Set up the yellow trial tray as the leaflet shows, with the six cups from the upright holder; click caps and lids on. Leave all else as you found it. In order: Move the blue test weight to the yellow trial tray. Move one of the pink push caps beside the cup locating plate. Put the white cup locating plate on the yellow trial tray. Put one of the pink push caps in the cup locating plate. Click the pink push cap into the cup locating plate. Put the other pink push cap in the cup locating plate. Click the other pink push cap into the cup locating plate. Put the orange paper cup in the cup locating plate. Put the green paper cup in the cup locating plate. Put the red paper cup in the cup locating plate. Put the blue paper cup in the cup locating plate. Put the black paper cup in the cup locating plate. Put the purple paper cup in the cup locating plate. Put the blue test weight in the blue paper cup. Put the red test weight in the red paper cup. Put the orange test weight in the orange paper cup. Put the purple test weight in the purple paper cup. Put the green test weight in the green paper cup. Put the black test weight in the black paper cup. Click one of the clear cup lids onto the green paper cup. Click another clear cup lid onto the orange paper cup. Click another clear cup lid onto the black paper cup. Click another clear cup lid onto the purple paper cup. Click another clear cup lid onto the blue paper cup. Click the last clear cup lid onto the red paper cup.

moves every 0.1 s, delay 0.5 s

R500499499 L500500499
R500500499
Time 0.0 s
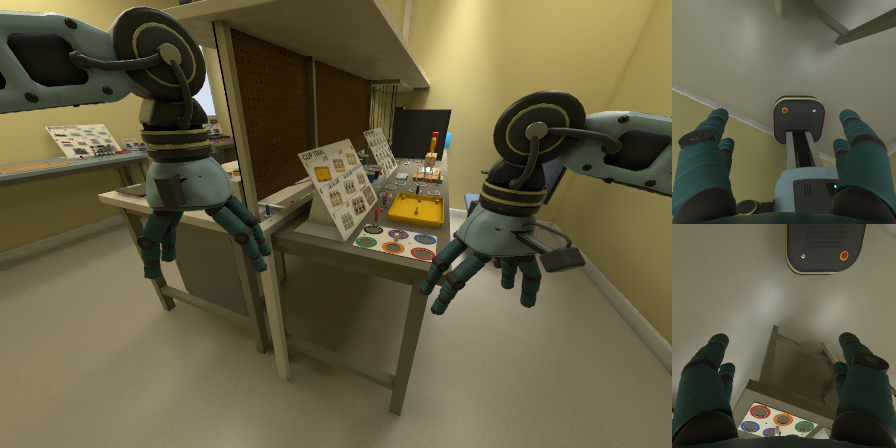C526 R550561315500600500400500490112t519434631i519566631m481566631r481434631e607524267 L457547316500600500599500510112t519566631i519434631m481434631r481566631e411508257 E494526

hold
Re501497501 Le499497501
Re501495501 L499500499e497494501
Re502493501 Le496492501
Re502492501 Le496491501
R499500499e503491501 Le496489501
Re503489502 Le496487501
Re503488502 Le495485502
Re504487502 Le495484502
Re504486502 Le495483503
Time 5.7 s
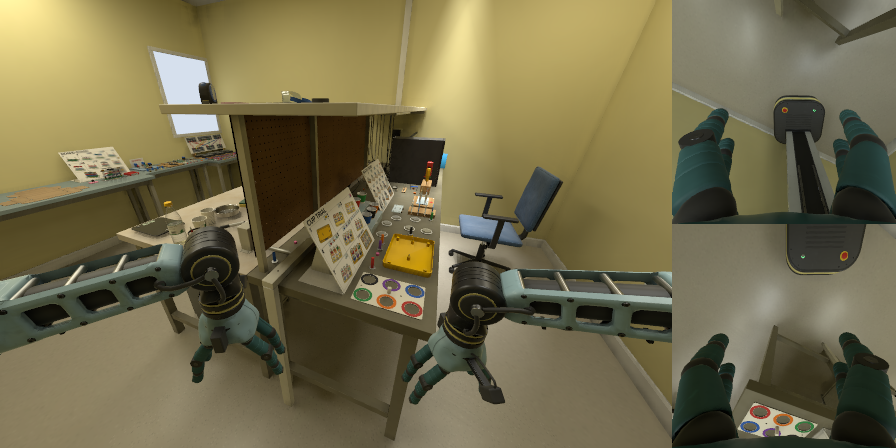C526 R550616315500600500400500490112t519434631i519566631m481566631r481434631e612540274 L457601316500600500599500510112t519566631i519434631m481434631r481566631e393552275 E494526

B520517451
B522519444
B525521439
B527523434
B529524429
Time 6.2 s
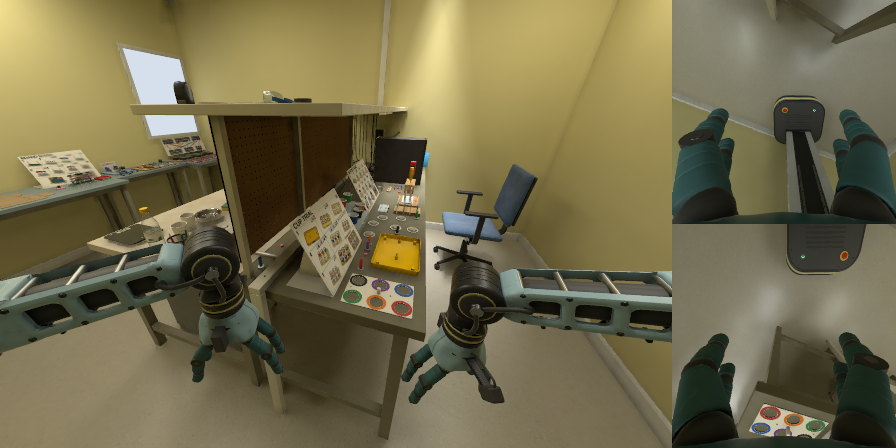C526 R550616315500600500400500490112t519434631i519566631m481566631r481434631e611540274 L457601316500600500599500510112t519566631i519434631m481434631r481566631e393552275 E494526

B531525425
B533526422
B534527419
B534528417
B534528416
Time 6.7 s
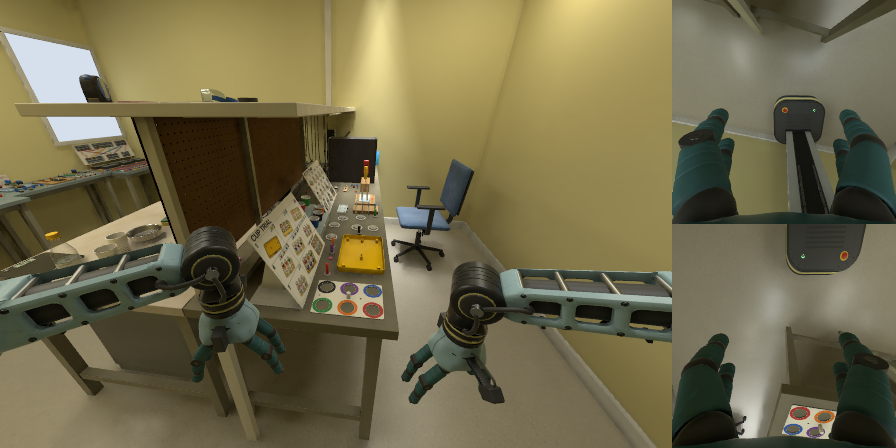C526 R550616315500600500400500490112t519434631i519566631m481566631r481434631e611540274 L457601316500600500599500510112t519566631i519434631m481434631r481566631e393552275 E494526

B535528416
B535528417
B534528419
B533527421
B532526423
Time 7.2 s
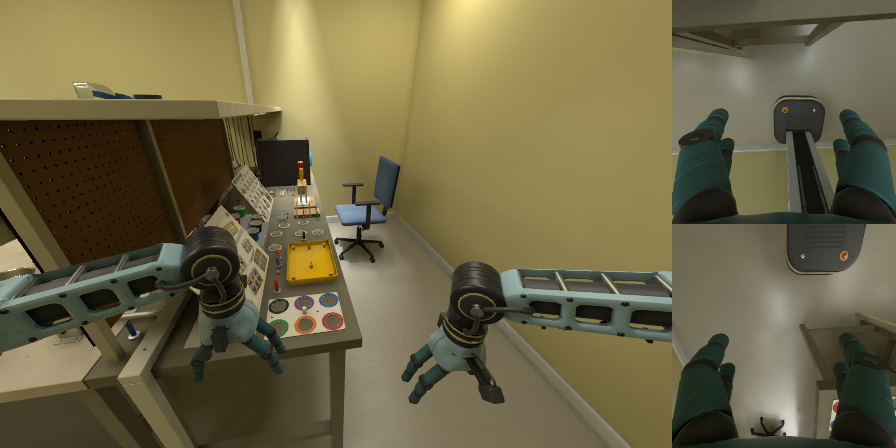C526 R550616315500600500400500490112t519434631i519566631m481566631r481434631e612540272 L457601316500600500599500510112t519566631i519434631m481434631r481566631e393552280 E494526

B530524427
L501499499 B528523431
B526522436
B524520441
B521518448
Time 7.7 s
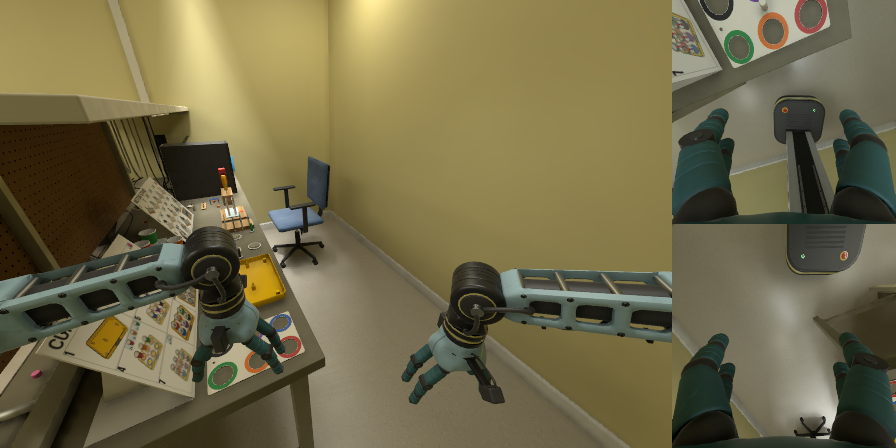C526 R550616315500600500400500490112t519434631i519566631m481566631r481434631e612540274 L457601316500600500599500510112t519566631i519434631m481434631r481566631e393552275 E494526

B518516454
B516514461
B513511468
B510509476
B506506484
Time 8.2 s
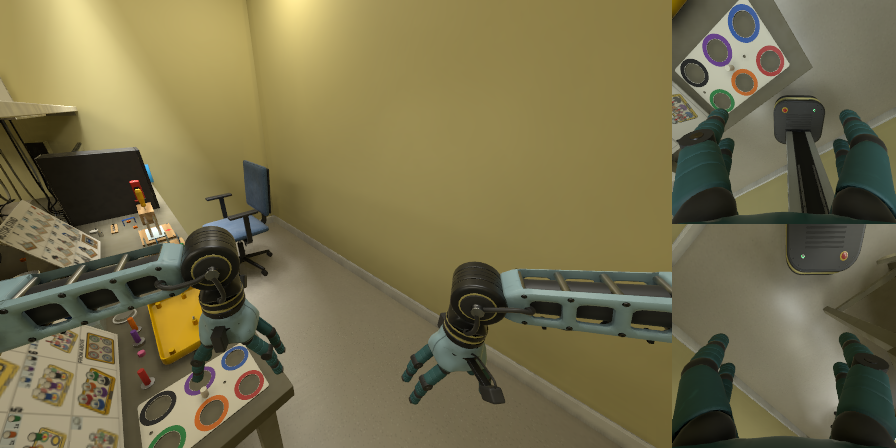C527 R550616315500600500400500490112t519434631i519566631m481566631r481434631e612540274 L457601316500600500599500510112t519566631i519434631m481434631r481566631e393552275 E494526

B503503492
hold
hold
hold
hold
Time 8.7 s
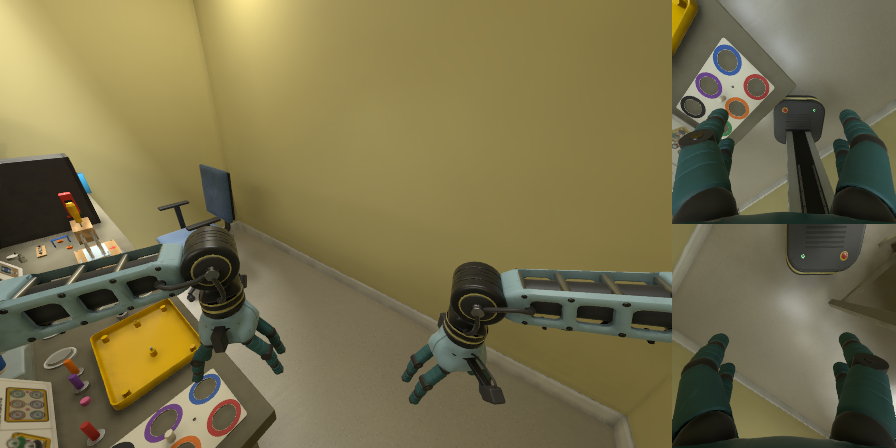C527 R550616314500600500400500490112t519434631i519566631m481566631r481434631e612540273 L457601316500600500599500510112t519566631i519434631m481434631r481566631e393552275 E494526

hold
E509503
E531511
E563523
E597535
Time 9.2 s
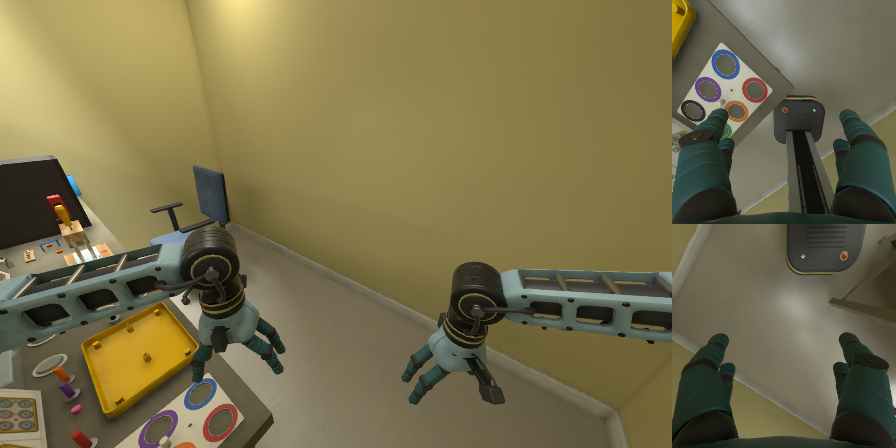C526 R550616315500600500400500490112t519434631i519566631m481566631r481434631e611540274 L457601316500600500599500510112t519566631i519434631m481434631r481566631e393552275 E494526

E623544
E639549
E641550
E630546
E606538
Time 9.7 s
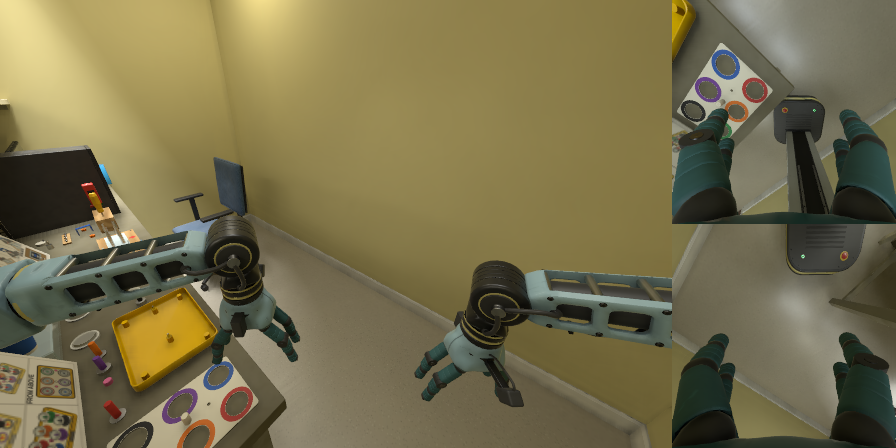C529 R559615309500600500400500501112t519434631i519566631m481566631r481434631e616539262 L467600320500600500600500499112t519566631i519434631m481434631r481566631e399551287 E500528

E572526
hold
hold
hold
hold
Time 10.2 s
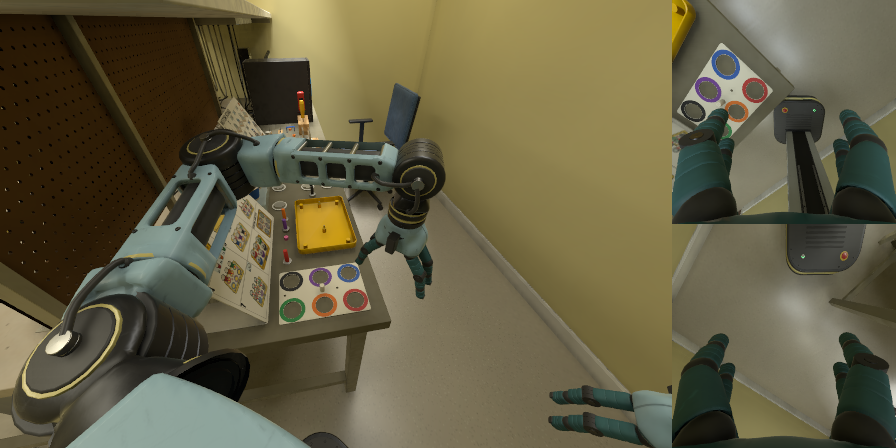C543 R597610253500600500424500565112t519434631i519566631m481566631r481434631e610533180 L534595321500600500576500435112t519566631i519434631m481434631r481566631e460546339 E541543

hold
hold
hold
B499498503
B495491513
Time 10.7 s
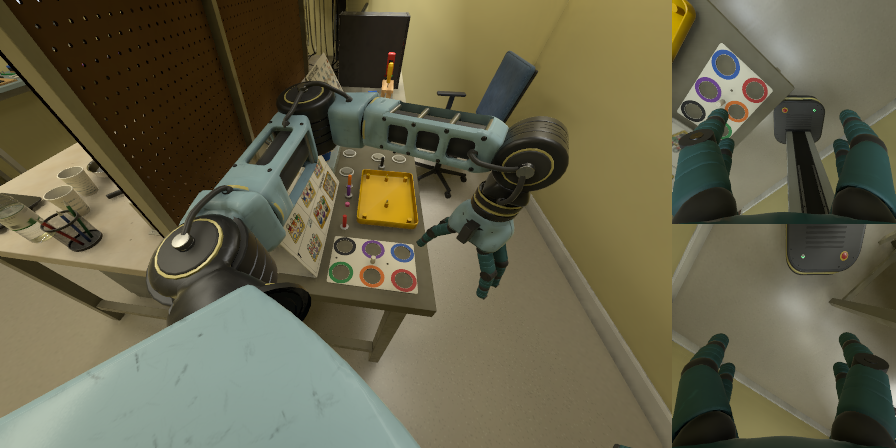C548 R600608229500600500443500582112t519434631i519566631m481566631r481434631e594532155 L556593310500600500557500418112t519566631i519434631m481434631r481566631e488544346 E555548

B490481528
B486472543
B483464555
B480457563
B478453569
B477452573
B478452573
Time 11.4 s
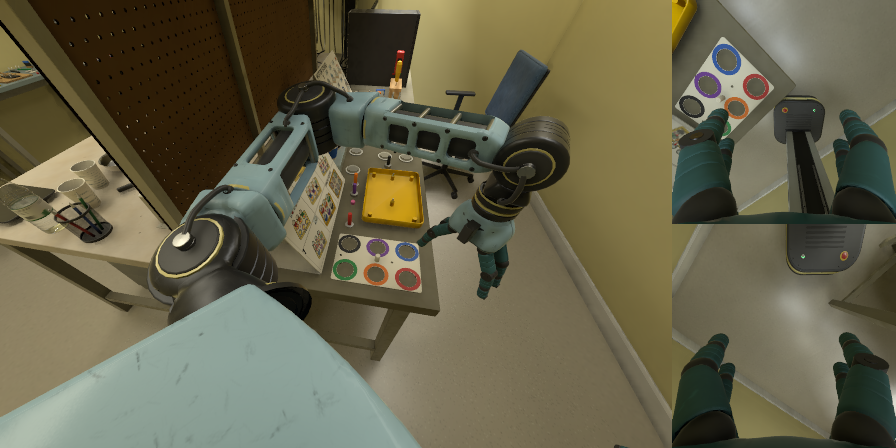C548 R600608228500600499443500582112t519434631i519566631m481566631r481434631e594532153 L556594309500600499557500418112t519566631i519434631m481434631r481566631e489544345 E555548

B479454569
B481459561
B483466551
B487474539
B492483525
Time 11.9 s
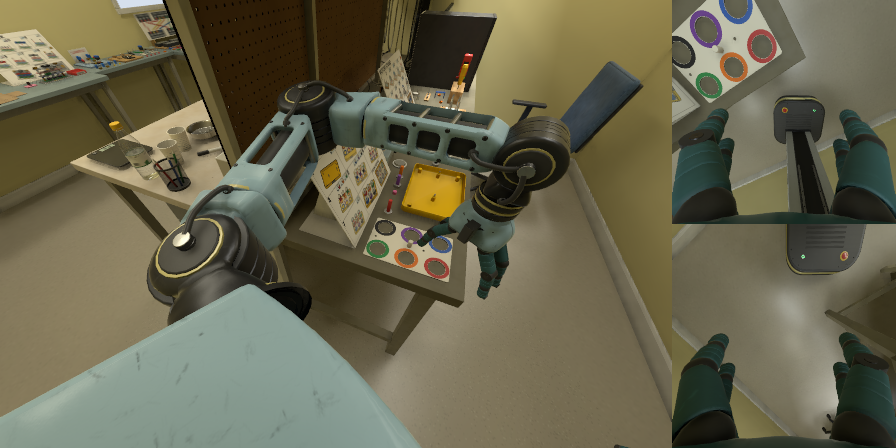C548 R600608228500600500443500582112t519434631i519566631m481566631r481434631e594532155 L556593310500600500557500418112t519566631i519434631m481434631r481566631e489544347 E555548

B497494512
B505504512
B515513524
B524522541
B530529555
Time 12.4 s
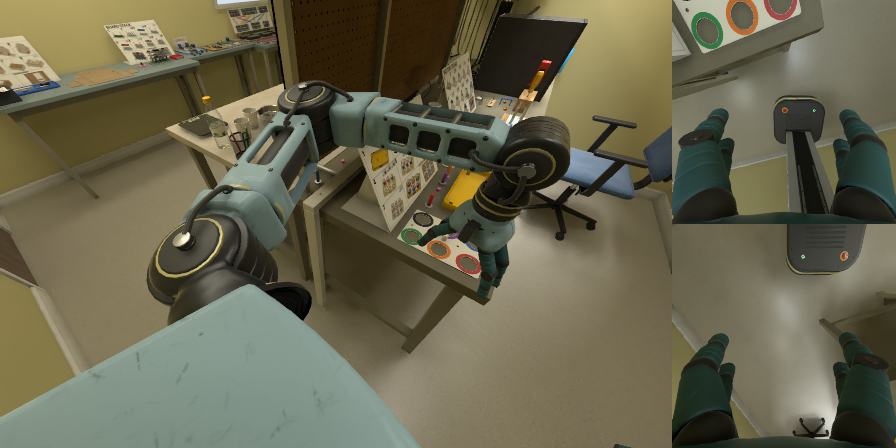C548 R600608229500600500443500582112t519434631i519566631m481566631r481434631e594532156 L556593311500600500557500418112t519566631i519434631m481434631r481566631e489544348 E555548

B535533563
B536534565
B533532561
B528527551
B521519537
